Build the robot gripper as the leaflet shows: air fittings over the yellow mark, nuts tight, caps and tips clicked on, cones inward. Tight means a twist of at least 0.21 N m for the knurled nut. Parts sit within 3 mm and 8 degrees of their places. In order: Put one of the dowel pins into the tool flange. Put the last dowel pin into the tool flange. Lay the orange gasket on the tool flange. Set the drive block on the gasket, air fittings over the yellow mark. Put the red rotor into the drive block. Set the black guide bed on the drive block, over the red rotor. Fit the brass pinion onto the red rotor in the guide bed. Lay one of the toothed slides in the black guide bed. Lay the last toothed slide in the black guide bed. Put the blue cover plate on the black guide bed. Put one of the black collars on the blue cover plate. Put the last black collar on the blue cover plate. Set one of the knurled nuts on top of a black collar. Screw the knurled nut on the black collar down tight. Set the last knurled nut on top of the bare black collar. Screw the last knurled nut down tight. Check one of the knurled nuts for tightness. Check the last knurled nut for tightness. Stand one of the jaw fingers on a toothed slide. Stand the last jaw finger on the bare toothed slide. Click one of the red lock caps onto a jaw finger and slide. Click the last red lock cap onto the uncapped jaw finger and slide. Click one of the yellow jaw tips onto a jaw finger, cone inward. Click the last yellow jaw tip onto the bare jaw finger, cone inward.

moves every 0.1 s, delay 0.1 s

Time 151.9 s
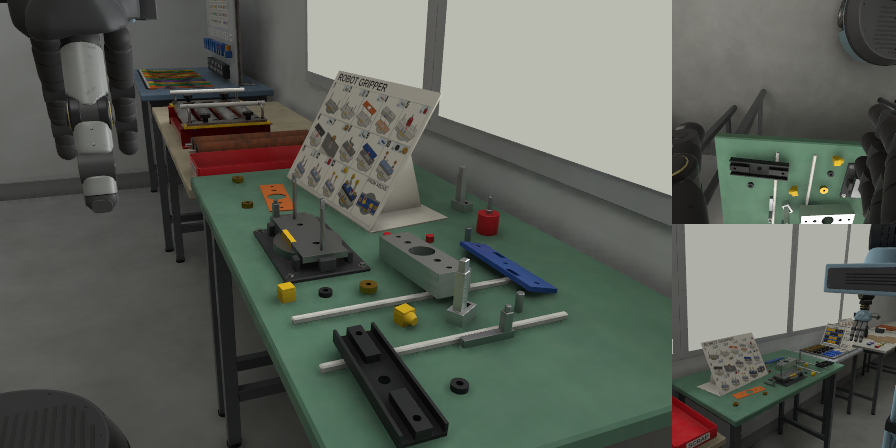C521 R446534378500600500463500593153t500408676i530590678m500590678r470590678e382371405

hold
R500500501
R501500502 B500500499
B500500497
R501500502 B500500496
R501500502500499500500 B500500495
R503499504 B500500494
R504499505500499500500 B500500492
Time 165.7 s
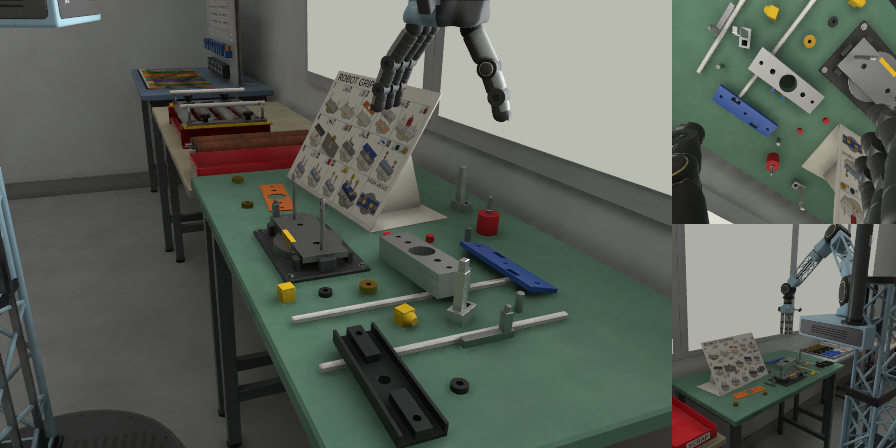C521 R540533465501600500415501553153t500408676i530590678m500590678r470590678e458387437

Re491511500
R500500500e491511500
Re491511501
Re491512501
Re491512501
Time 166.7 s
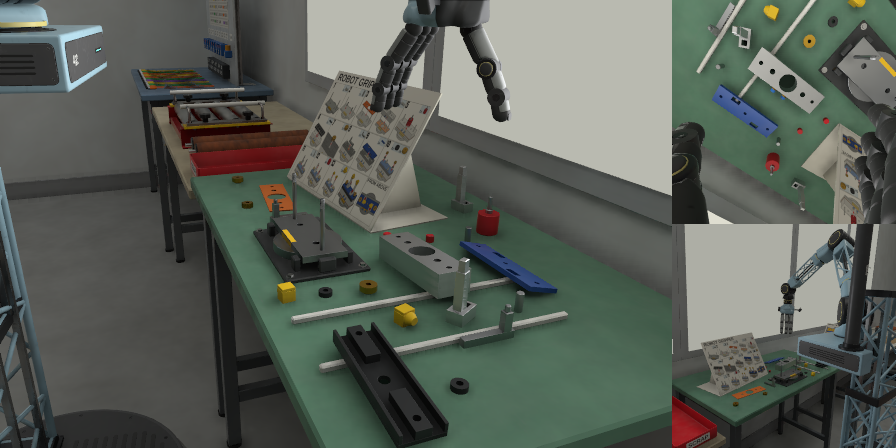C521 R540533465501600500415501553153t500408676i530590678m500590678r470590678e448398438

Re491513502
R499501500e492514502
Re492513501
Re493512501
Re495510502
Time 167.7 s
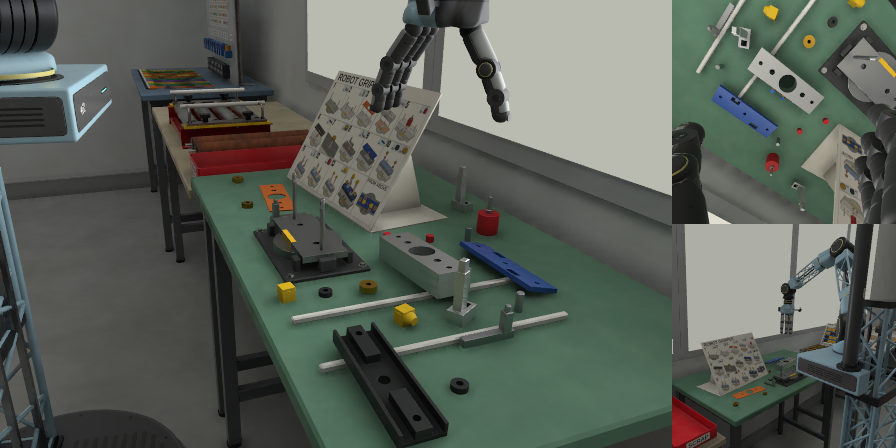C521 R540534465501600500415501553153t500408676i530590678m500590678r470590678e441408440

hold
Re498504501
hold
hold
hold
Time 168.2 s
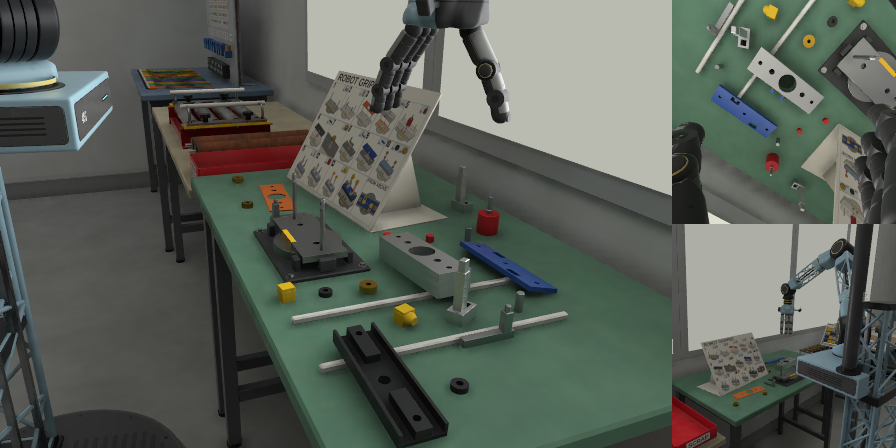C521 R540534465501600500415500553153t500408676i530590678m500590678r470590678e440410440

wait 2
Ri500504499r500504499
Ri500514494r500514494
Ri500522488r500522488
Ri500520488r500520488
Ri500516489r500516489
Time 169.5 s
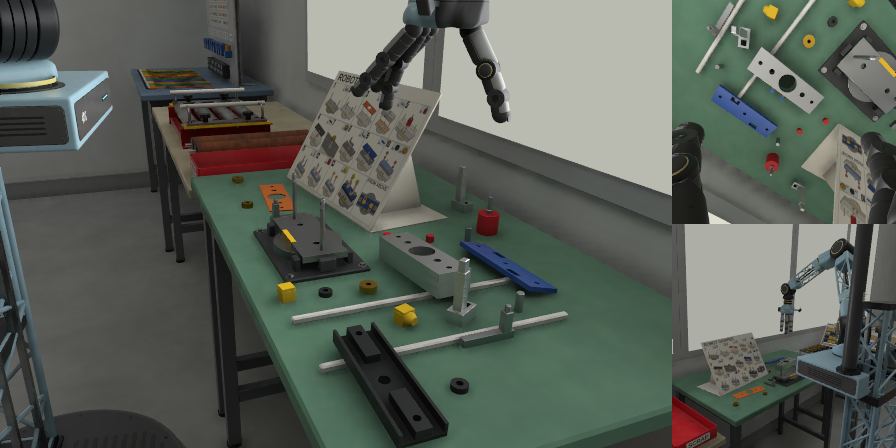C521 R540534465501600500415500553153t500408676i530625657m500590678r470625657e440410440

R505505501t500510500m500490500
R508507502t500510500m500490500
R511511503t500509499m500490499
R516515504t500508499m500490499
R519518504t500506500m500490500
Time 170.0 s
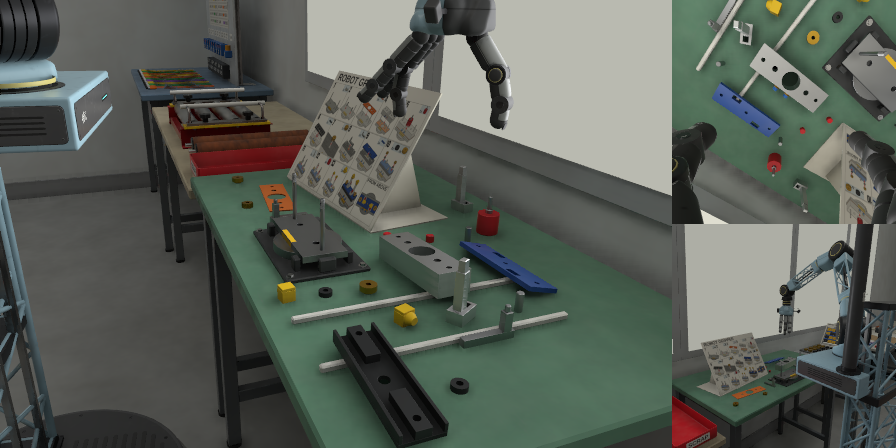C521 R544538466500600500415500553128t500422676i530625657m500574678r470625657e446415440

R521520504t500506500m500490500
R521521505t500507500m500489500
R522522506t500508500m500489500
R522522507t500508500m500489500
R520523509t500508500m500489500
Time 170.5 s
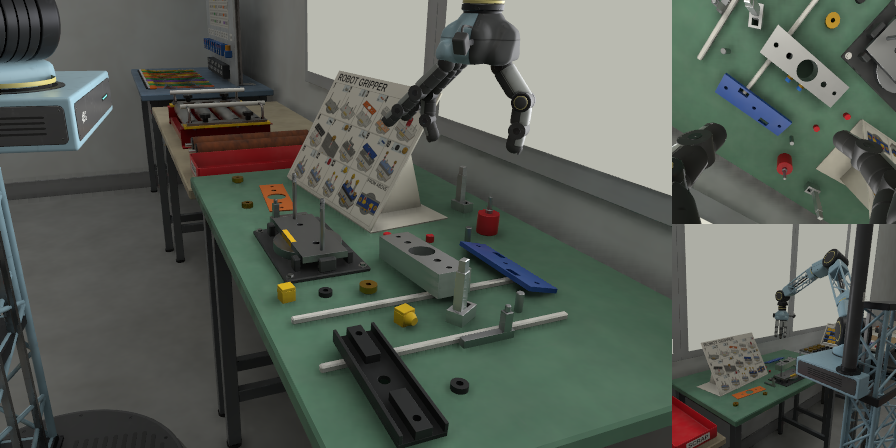C521 R554547469500600500415500553105t500431676i530625657m500559678r470625657e455424441

R518524511t500509500m500489500
R516524512t500509499m500488500
R514524513t500509499m500488500
R511524516t500509500m500488500
R508524518t500509500m500489500
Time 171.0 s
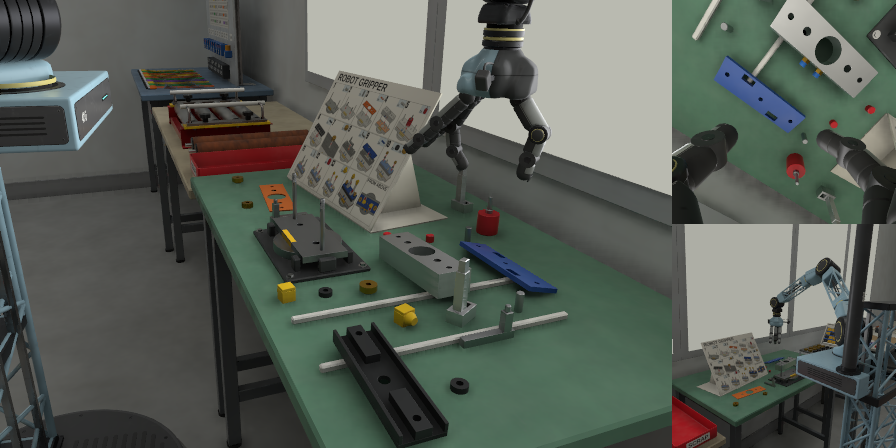C521 R564561475500600500415500553073t500444676i530625657m500540678r470625657e468436445

R506524520t500510500m500489500
R504524520t500511500m500489500
R502523521t500512500m500495500
R500523522t500512500m500495500
R498522524500500500500t500512500
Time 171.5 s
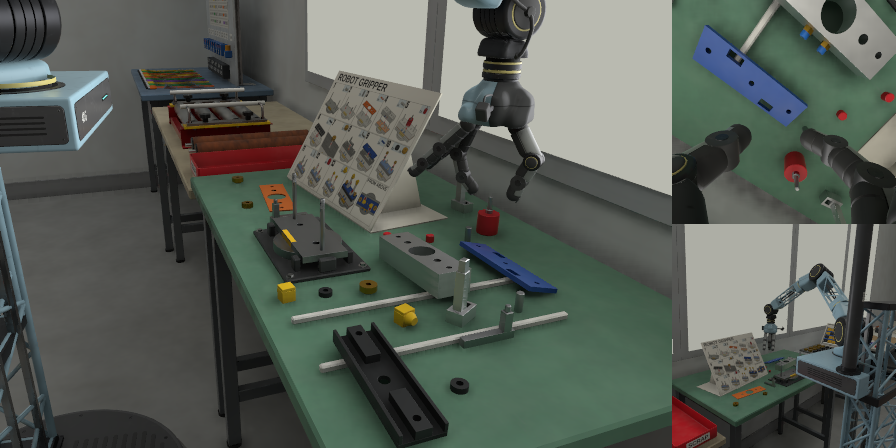C521 R566574485500600500415500553044t500458676i530625657m500526678r470625657e475444451

R497521523t500512500m500497500
R497521522t500512500
R498520518t500503499i500499501m500492498r500499501
R498518516t500501500i500499500m500499500r500499500
R498514512t500502500m500501500
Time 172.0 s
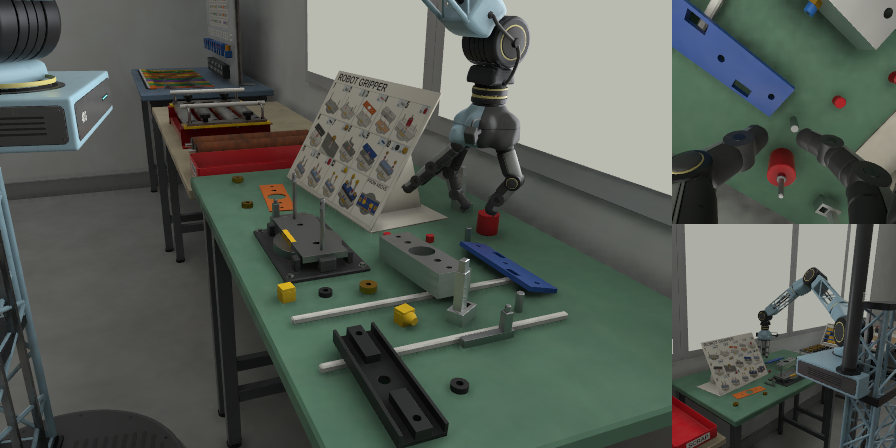C521 R565584496500600500415500553026t500472676i530625657m500521678r470625657e479448457

R498510509t500505499m500496499e504508503
R499506505t500500501i500504497m500502500r500504497
R500504502t500502501m500502501
R500502502t500501500i500503497r500503497
Ri500504496r500504496
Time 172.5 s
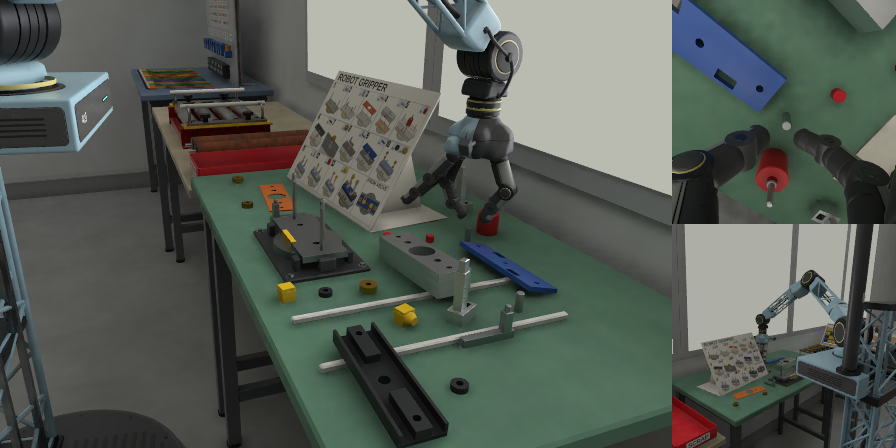C521 R565589500500600500415500553024t500474676i530622660m500521678r470622660e480452459

Rt500501500i500504496r500504496
Ri500503497r500503497
Ri500503497r500503497
R500503499
R499506499i500503497r500503497
R498513499
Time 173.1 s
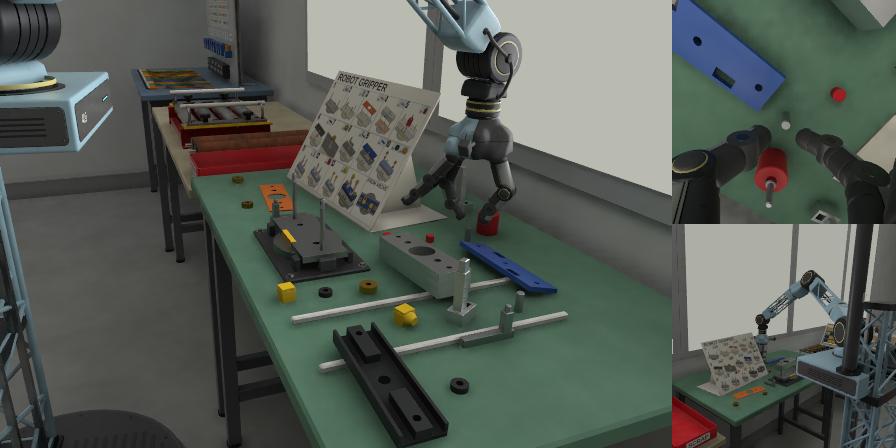C521 R565590500500600500415500553024t500475676i530619662m500522678r470619662e481452459

R498518500i500503497r500503497
R499517500i500503497r500503497
R500510499i500503497r500503497
R500503499
Ri500505496r500505496
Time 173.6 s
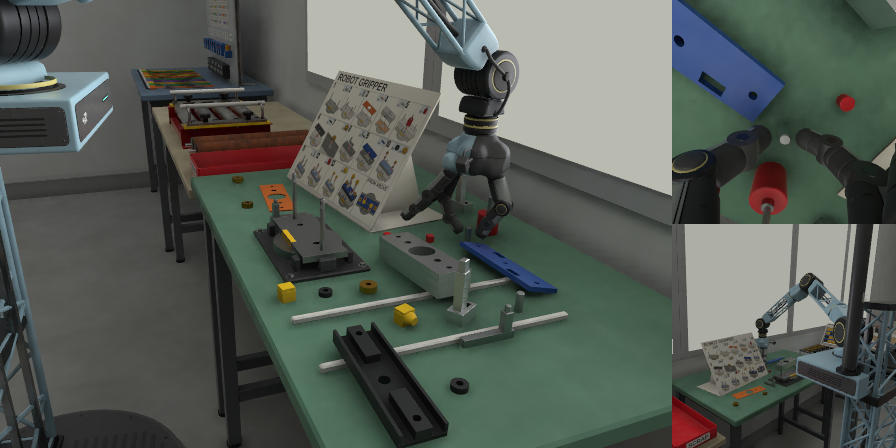C521 R564597500500600500415500553024t500475676i530616665m500522678r470616665e482456459

Ri500506495r500506495
hold
Rt500501500i500507494m500499500r500507494
Rt500505500m500495500
Rt500505500m500494500
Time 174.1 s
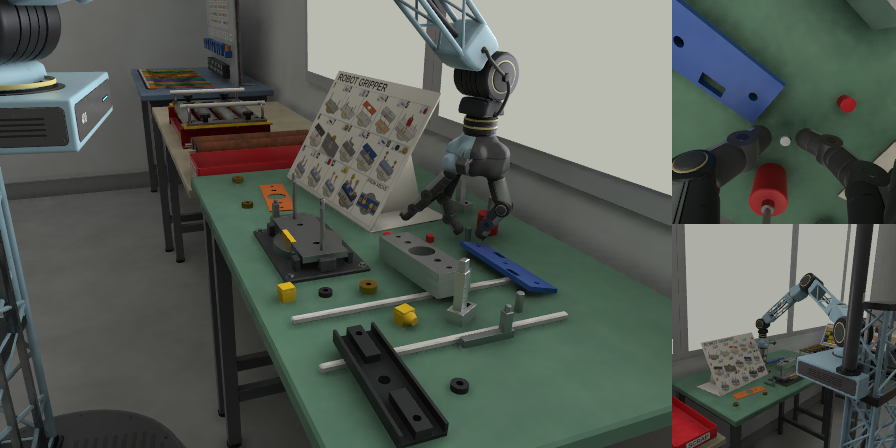C521 R564597500500600500415500553023t500476676i530621660m500522678r470621660e482456459

Rt500505500m500494500
Rt500505500m500494500
Rt500505500m500494500
Rt500505500m500498500
Rt500504498i500499500m500493497r500499500
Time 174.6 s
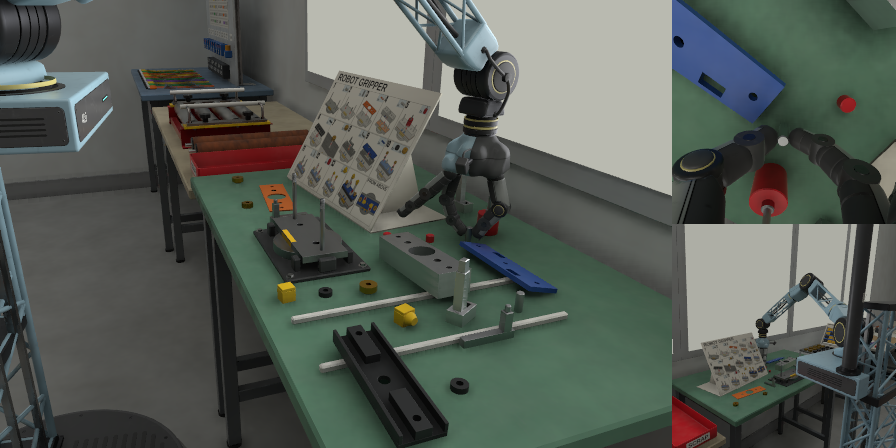C521 R564597500500600500415500553009t500482676i530625657m500515679r470625657e482456459

Rt500508496i500496503m500485493r500496503
Rt500513494i500493506m500477489r500493506
Rt500513494i500492506r500492506
R500499500i500492506m500477489r500492506
R500498500i500492506r500492506
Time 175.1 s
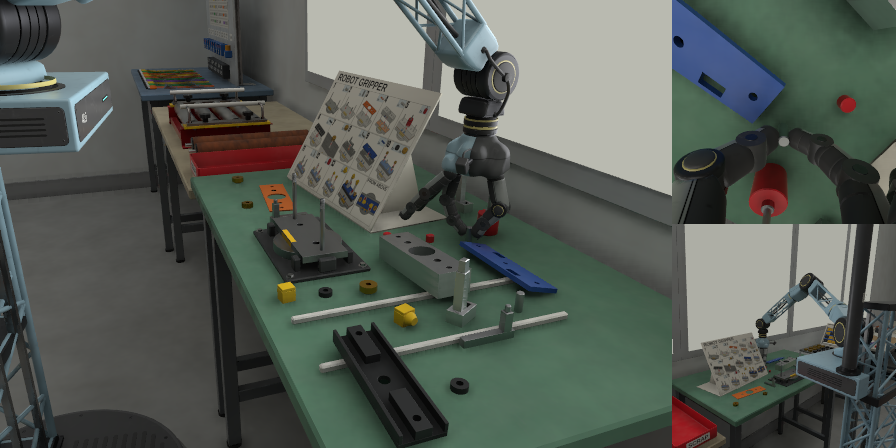C521 R564597500500600500415500553006t500484675i530616664m500513678r470616664e482456459

R500493500i500492505r500492505
R499488499i500492505r500492505
R497485494i500492505r500492505
R493484486500499500500i500492505r500492505
R485484475i500492505r500492505
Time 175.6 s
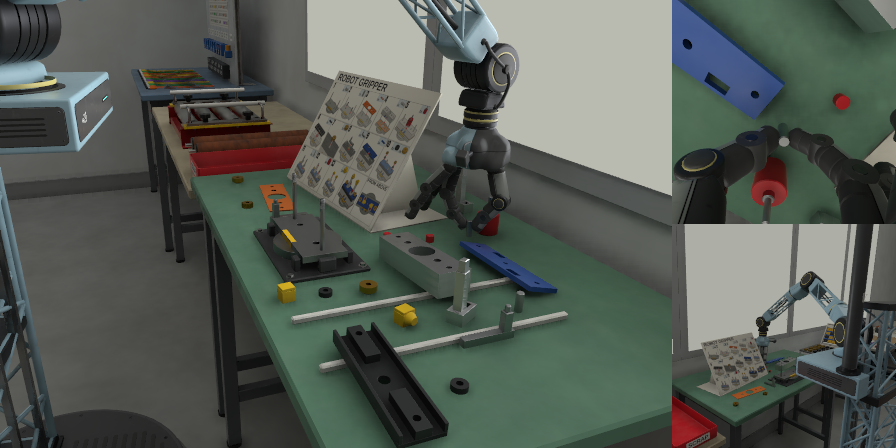C521 R564593499500600500415500553006t500484675i530606671m500513678r470606671e481453458

R476485467500498500500
R466486467500498500500
R457487472500498501500
R451488479500498501500
R447489484500498501500
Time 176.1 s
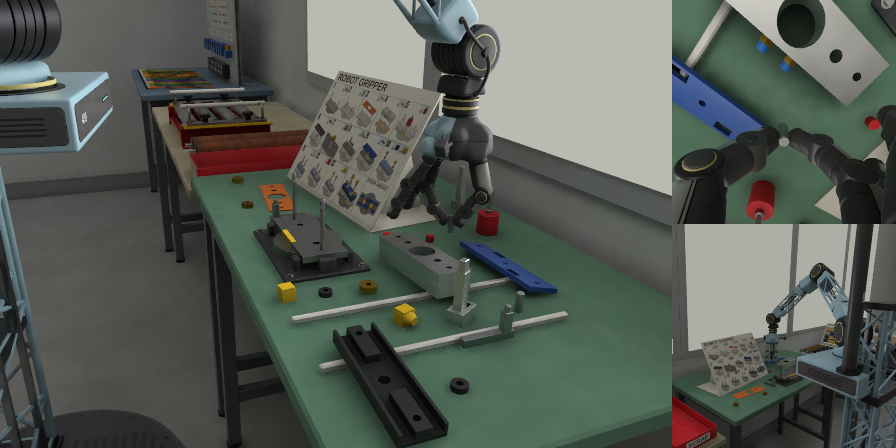C521 R547585483500600500413501550006t500484675i530598675m500513678r470598676e467435447

R445492488500498501500
R443494490
R443496491500499501500
R443498493
R444499495
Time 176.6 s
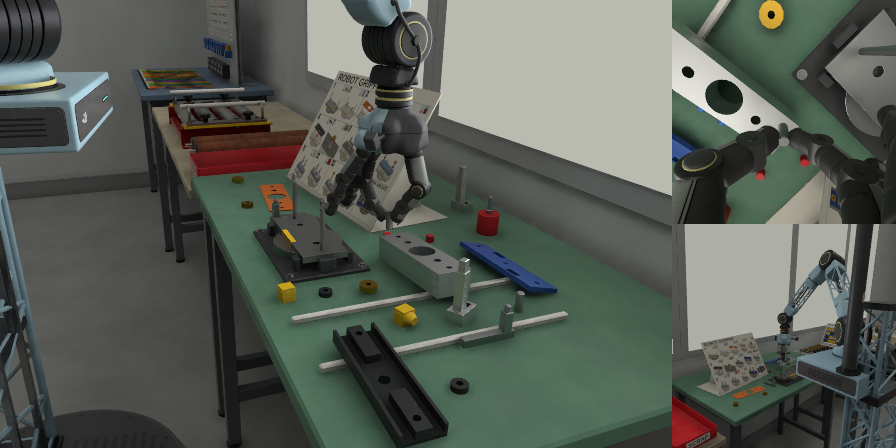C521 R518581478501600500412501548006t500484675i530598676m500513678r470598676e453419445

R447500497
R456500499
R466502500500501501500
R479506501
R488510501
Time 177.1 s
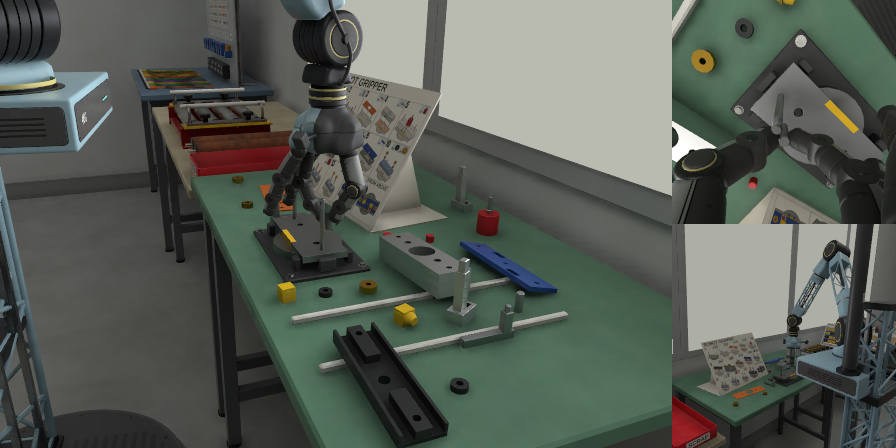C521 R495582477501600500413501548006t500484675i530598676m500513678r470598676e445411449

R495510500
R499507499
R500503500
hold
hold
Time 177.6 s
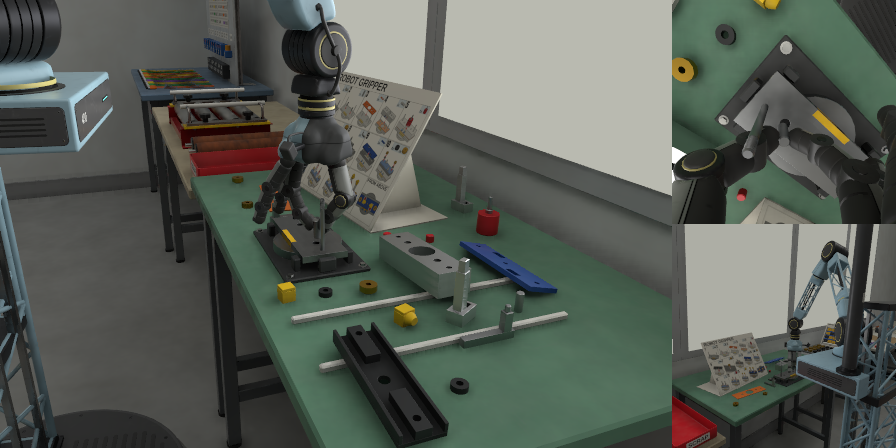C521 R493585477500600500413500548006t500484675i530598676m500513678r470598676e447413449

hold
R500501500501500501500
R500502500501500503500
R500503500502500504500
R500503500502500504500
R500504500502500502500
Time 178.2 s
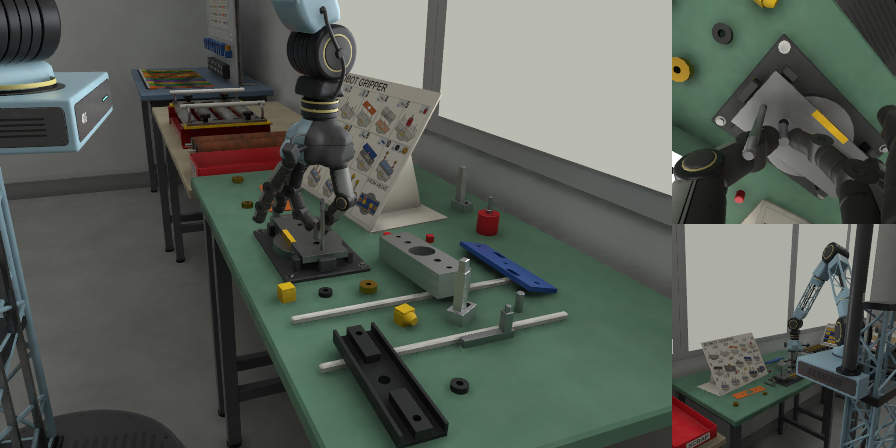C521 R493586477497600501413497548006t500484675i530598676m500513678r470598676e448415446

R500505500
R500505500
R500505500
R500505500
R500505500
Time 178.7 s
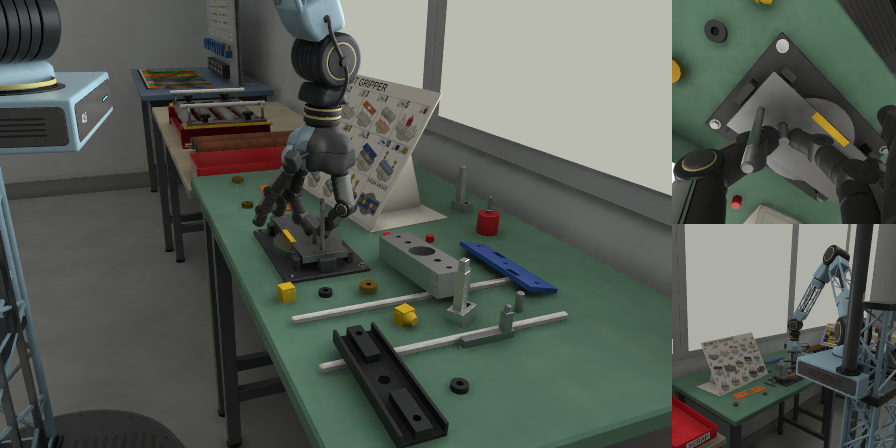C521 R493588477495600503413494548006t500484675i530598676m500513678r470598676e450418444

R500505500
R500505500
R500504500
R500500500
hold
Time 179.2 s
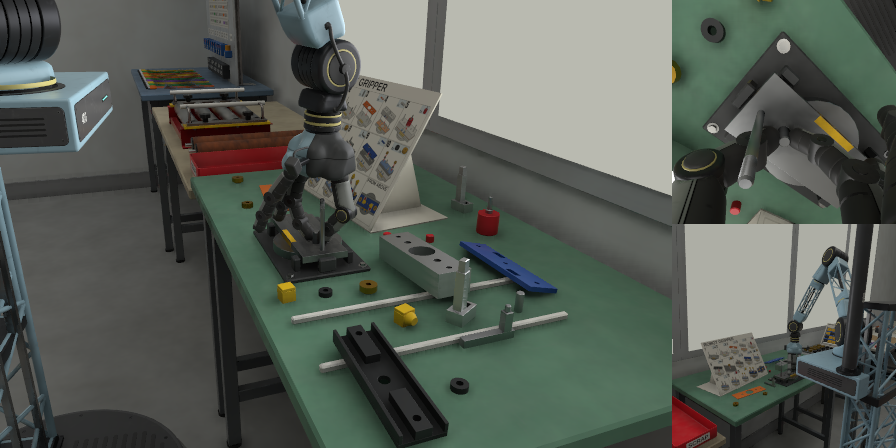C521 R493591477495600503413494548006t500485675i530598676m500513678r470598676e452419444

R500500500
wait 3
Rt500509496m500481491
R500501501t500504499m500492497
Rt500499500m500501500
R500500500
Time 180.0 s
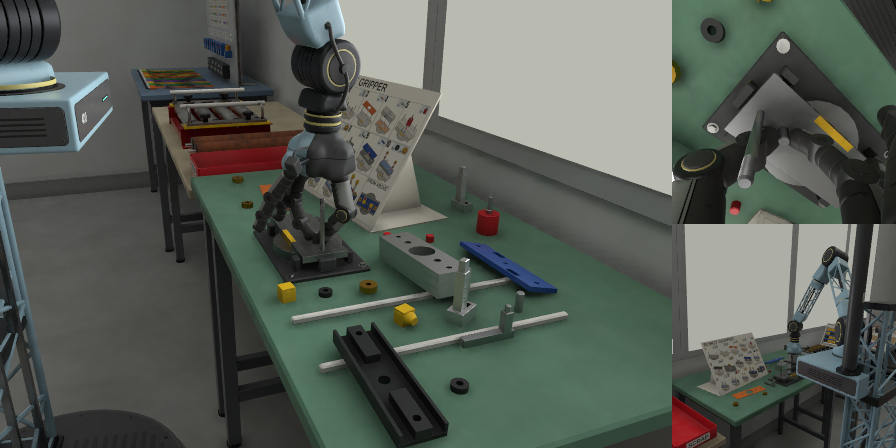C521 R493591477495600503413494548006t500484675i530598676m500514678r470598676e452419444

R500498500t500499500
R500493500t500499500m500500499
R501482500t500497500m500502500
R503473500500502500500t500492500i500508496m500507499r500508496
R513471497499507501500t500492501i500515491m500507500r500515491
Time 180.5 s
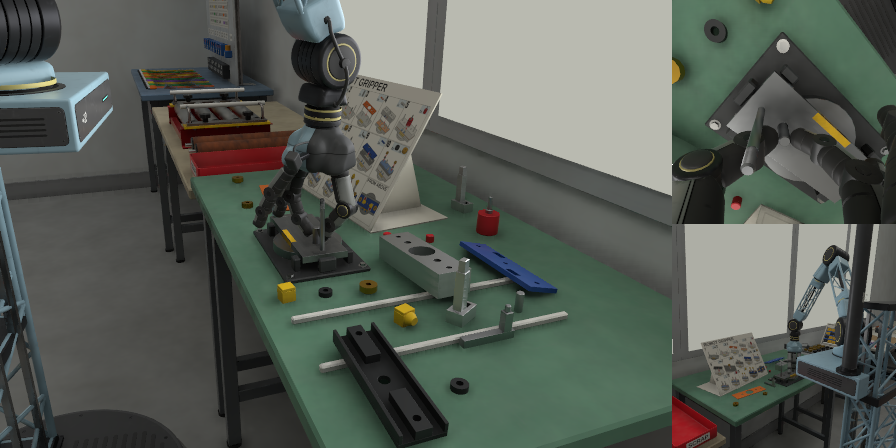C521 R493586477495600503413494548013t500481675i530598675m500517678r470598675e447415443

R525475496499513501500t500495501i500514491m500505500r500514491
R540485494499520500500i500512492r500511492
R550494493499526500500i500512491r500512491
R555499492499528500500i500510491r500511491
R556501491498529499500i500507494
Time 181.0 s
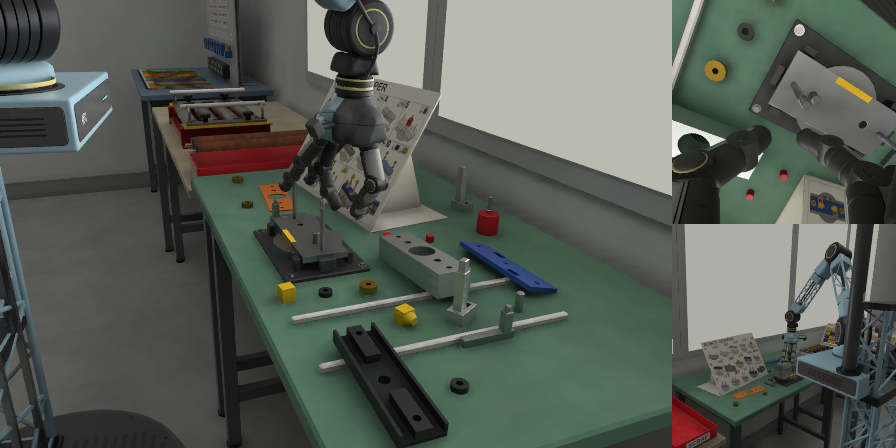C521 R511577474495600503433495574025t500475676i530619662m500523678r470619662e450417444

R555500490498529499500i500504496r500503497
R553500491498529499500i500505496r500504496
R546500490498530499500
R536500489498532499500
R526500488498533499500i500501499
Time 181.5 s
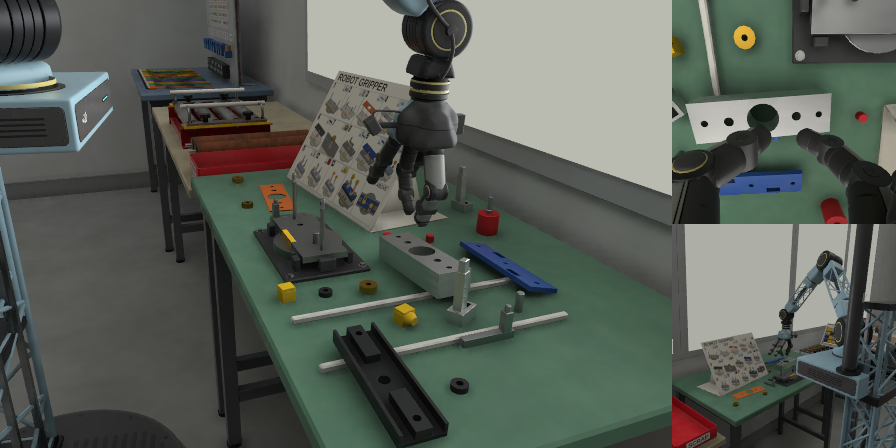C521 R536577469496600502476497597025t500475676i530624658m500523678r470621660e459425449

R521500487498534499500r500505496
R518500487498535499500
R518500486499535499500r500503497
R520503482499534499500
R522506476499534499500
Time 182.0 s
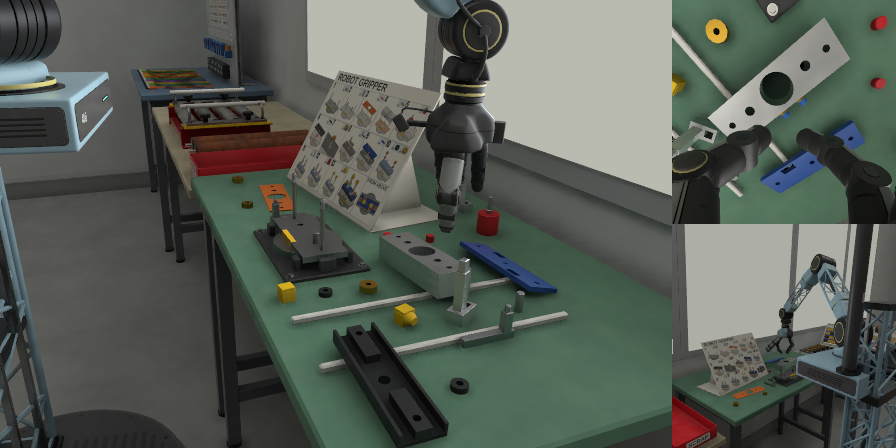C521 R549577461498600502543499590025t500475676i530625657m500523678r470625657e466430455

R525510471499534499500
R527513466499534499500
R529515463499534499500
R528516463499534499500
R524516469499529499500
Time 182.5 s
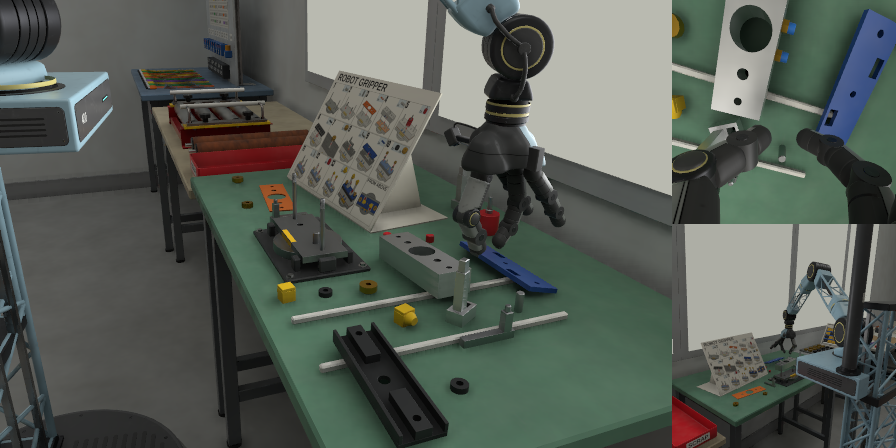C521 R563583445499600501588500547025t500475676i530625657m500523678r470625656e474442455

R519515475499523499500
R512511485499514499500
R505506493499506499500
R501502498
hold
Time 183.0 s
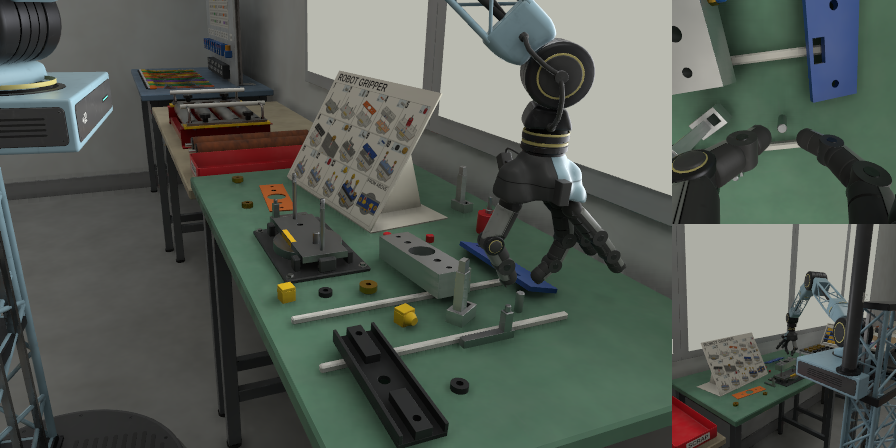C521 R570589435500600500598500519025t500475676i530625657m500523678r470625656e479450454

hold
hold
R499503500
R499508499
R499515498
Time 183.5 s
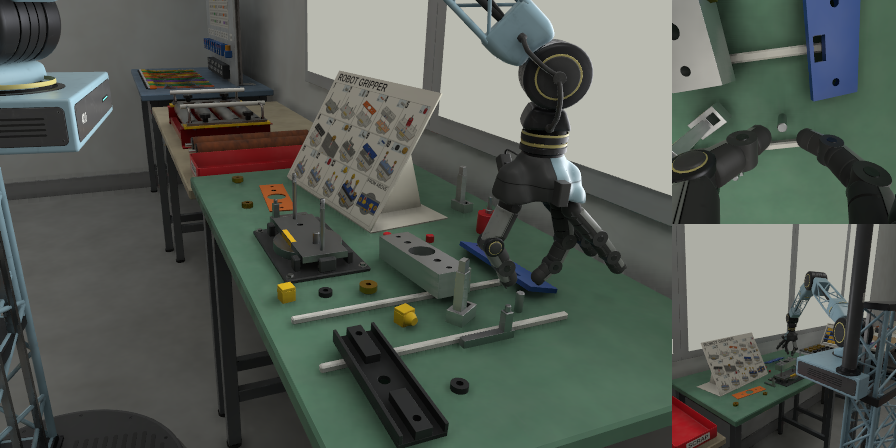C521 R569590435500600500598500519025t500475676i530625657m500523678r470625656e479451454

R499519499500500501500
R499515499
R500508500
hold
hold
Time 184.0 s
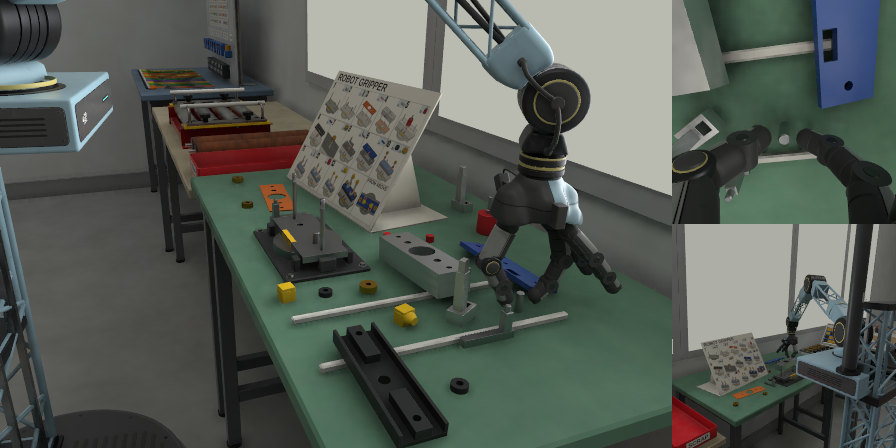C521 R569597435499600500598501519025t500475676i530625657m500523678r470625656e481455454

hold
Rt500504500m500496500
Rt500505500m500495500
Rt500505500m500495500
Rt500505500m500495500
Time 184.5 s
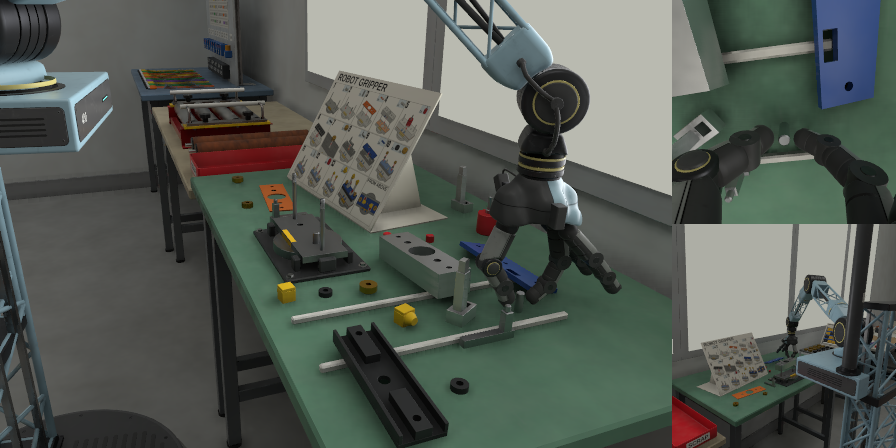C521 R569597435500600500598500519016t500479676i530625657m500519678r470625656e481455454

Rt500505500m500495500
Rt500505500m500495500
Rt500505500m500494500
Rt500503499i500499501m500494498r500499501
Rt500508496i500495504m500486493r500493506
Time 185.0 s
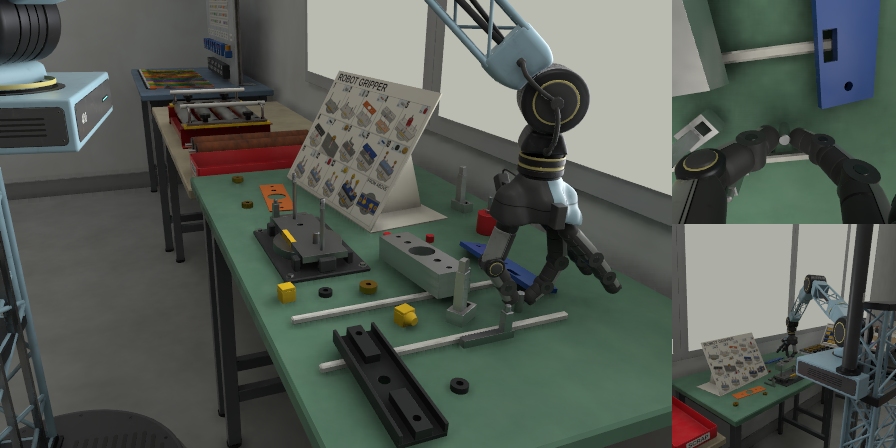C521 R569596435500600500598500519009t500483677i530625657m500515679r470625656e481455454

Rt500513493i500493506m500479489
Rt500514493i500493506m500479489r500492506
R500498500t500514494i500492506m500478490r500492506
R500491500i500492506r500492506
R500481500i500492506r500492505
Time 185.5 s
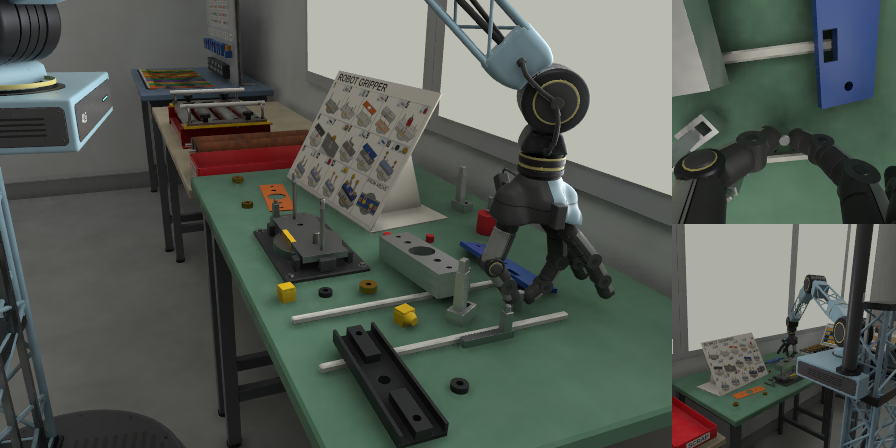C521 R569595435499600500598500519006t500484675i530614666m500514678r470613666e480454454

R498471501i500492505r500492505
R494465504i500492505r500492505
R486468511i500494504r500492505
R475478519i500494503r500492505
R465489526
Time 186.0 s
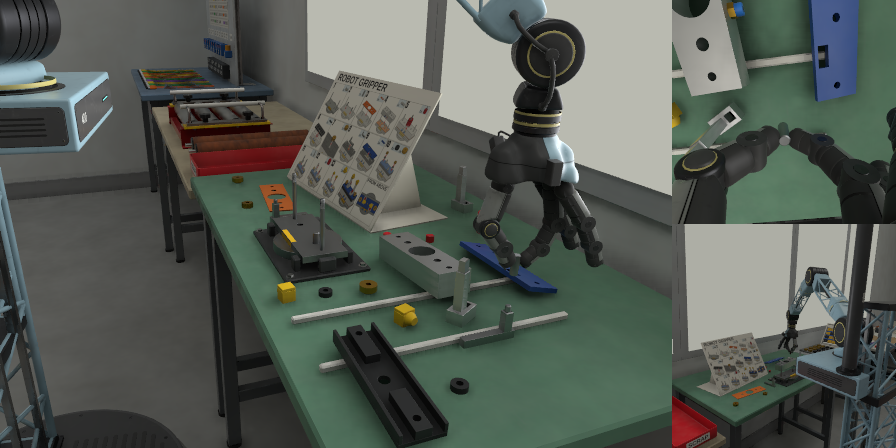C521 R563581439500600500598500519006t500485675i530603673m500514678r470601674e474440457

R460496530
R458499532i500496502
R457500532
R457499532
R457499532
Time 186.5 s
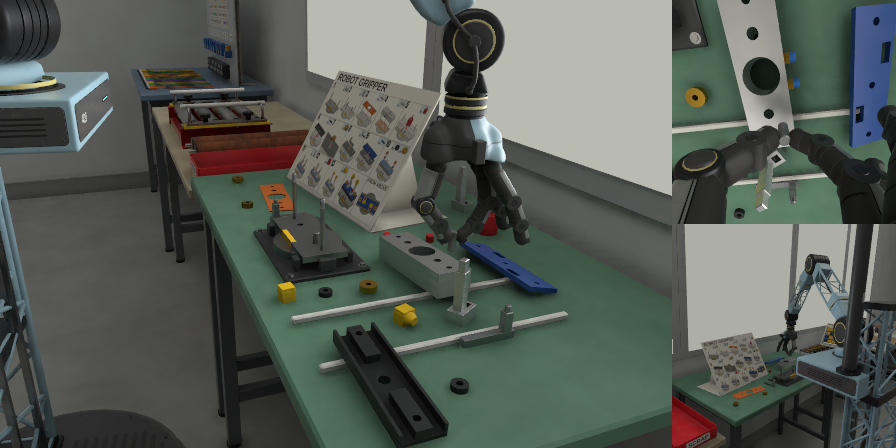C521 R542580455500600500598500519006t500485675i530597676m500514678r470598676e464425466

R457500532
R457500532
R457500532
R457499532
R457500532
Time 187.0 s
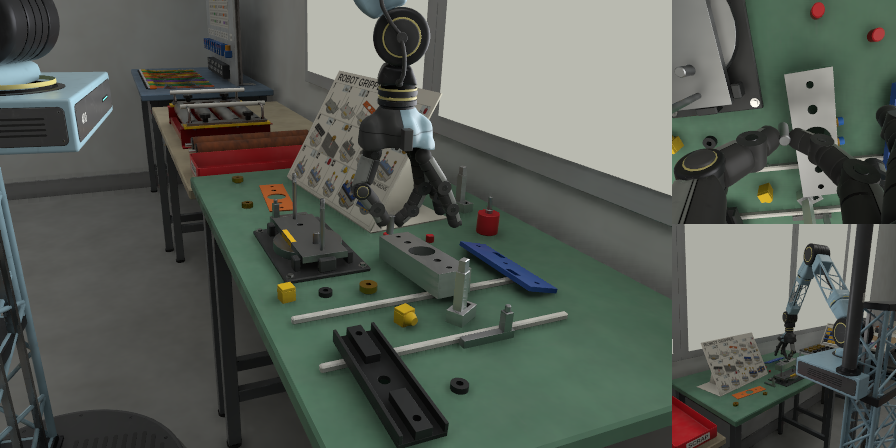C521 R519580472500600500598500519006t500485675i530597676m500514678r470598676e455414475

R457500532
R457500532
R458499532
R458500531
R458501530
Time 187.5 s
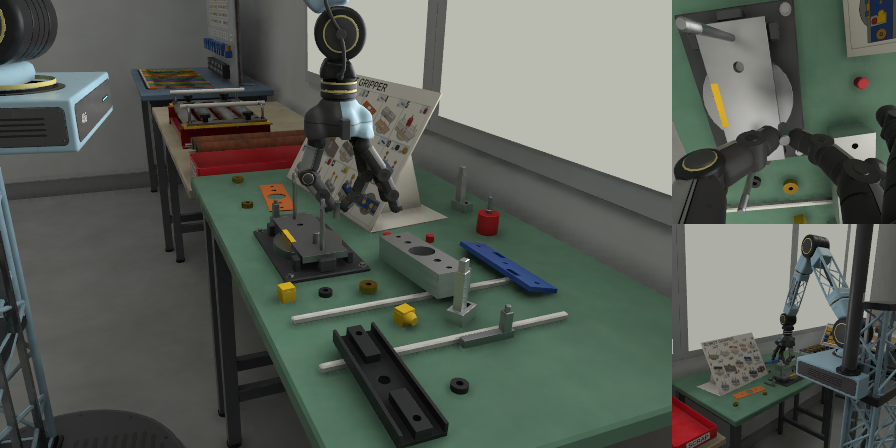C521 R497580489500600500598500519006t500485675i530597676m500514678r470598676e446407486

R464505526
R473511520
R484513512
R493511505
R498505501
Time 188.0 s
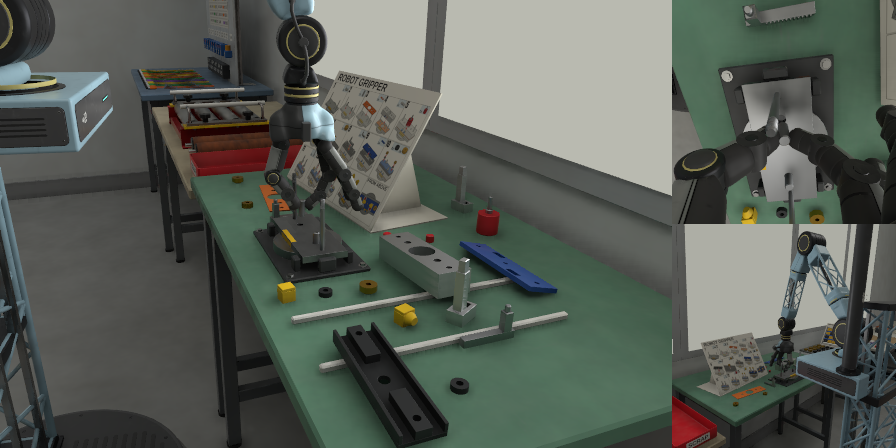C521 R485584498500600500598500519006t500485675i530597676m500514678r470598676e444406492

R500502500
hold
hold
hold
R500500500501501499500
R499501499501501497500
